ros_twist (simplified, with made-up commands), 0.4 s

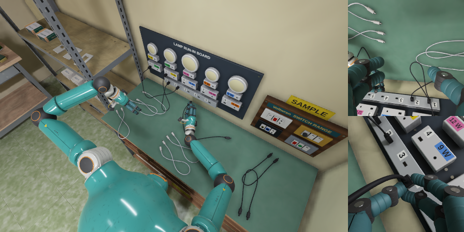R 649 176 126, 81 58 9, 23 -45 86, 0, tips 0 -7 143, 12 14 147, -12 0 142. L 382 363 262, 31 -22 -93, 17 97 -17, 60, tips 0 39 146, 12 -38 146, -12 -38 147. Base. Camera 96 -203 1024, 40 38 -83, 61 -79 -7

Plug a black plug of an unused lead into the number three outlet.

right_twist: {linear: {x: 0.001, y: 0.001, z: 0.000}, angular: {x: 0.01, y: 0.01, z: 0.00}}
right_gripper: {position: 0.000}
right_thumb: {thumb_x: 0.000, thumb_y: 0.000, thumb_z: 0.000}
right_index: {index_x: 0.000, index_y: 0.000, index_z: 0.000}
right_middle: {middle_x: 0.000, middle_y: -0.003, middle_z: -0.001}
left_twist: {linear: {x: 0.000, y: 0.000, z: 0.000}, angular: {x: 0.00, y: 0.00, z: 0.00}}
left_gripper: {position: 0.061}
left_thumb: {thumb_x: 0.000, thumb_y: 0.000, thumb_z: 0.000}
left_index: {index_x: 0.000, index_y: 0.000, index_z: 0.000}
left_middle: {middle_x: 0.000, middle_y: 0.000, middle_z: 0.000}
cmd_vel: {linear: {x: 0.000, y: 0.000}, angular: {z: 0.000}}
